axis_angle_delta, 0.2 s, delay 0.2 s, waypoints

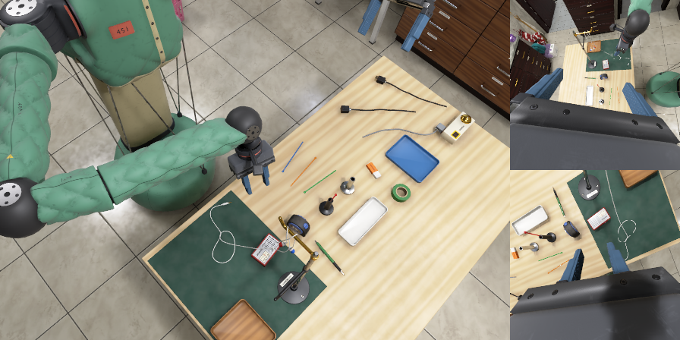R 733 10 279, 38 -5 -92, -14 -99 0, 44. L 742 328 646, 27 -69 -67, -92 2 -39, 110. Camera 1061 -299 1292, -33 29 -90, 61 79 4

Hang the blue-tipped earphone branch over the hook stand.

done
